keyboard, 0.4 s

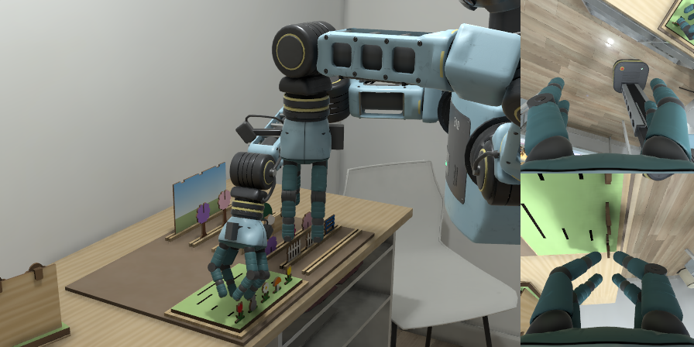R -48 592 1187, -15 93 -34, 85 -6 -52, 15, tips 18 -15 131, 19 16 131, -19 15 131, -19 -15 131. L 58 341 914, 0 100 0, 11 0 99, 112, tips 19 66 131, 19 -66 131, -19 -66 131, -19 66 131. Base. Camera 676, 0 30 95, 100 1 0

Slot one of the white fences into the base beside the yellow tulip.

R> d32 r11 w84 i5 l2 x1
